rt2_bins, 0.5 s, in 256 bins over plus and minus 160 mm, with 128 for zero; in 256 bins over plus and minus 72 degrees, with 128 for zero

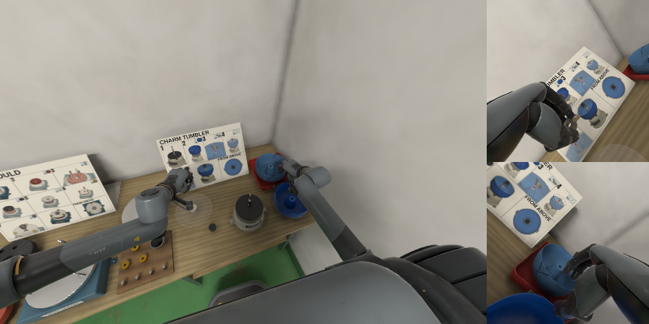R 527 -330 140, 23 -6 -97, 96 16 22, 49, tips 17 14 124, 26 79 125, 6 80 125, -13 40 66. L 535 105 223, 33 -8 -94, -90 28 -33, 15, tips 17 -30 124, 25 -62 125, 6 -60 125, -14 -43 57. Base. Head -14 49. Camera 125 -19 770, 64 -16 -75, -25 -97 0

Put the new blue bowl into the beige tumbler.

0 70 121 112 132 149 128 126 128 128 128 128 128 128 128 128 128 128 128 128 128 128 128 128 128 128 255 127 128 128 128 128 128 128 128 128 128 128 128 128 128 128 128 128
